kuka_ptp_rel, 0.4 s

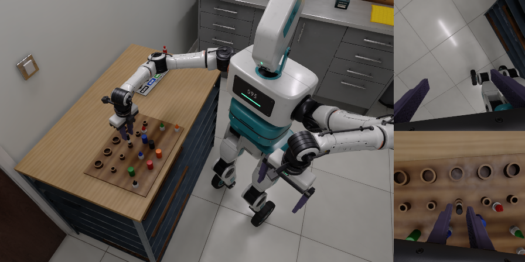R joints 80 46 -71 77 -105 101 -76, 551 -354 102, 2 -10 -99, -97 -24 0, 30. L joints -17 130 35 103 130 -93 32, 388 327 308, 0 0 -100, 0 -100 0, 128. Torso joints 381. Base. Camera 865 448 1129, -43 -46 -78, -74 67 1

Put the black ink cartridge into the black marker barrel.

R: GRIP(0.0)
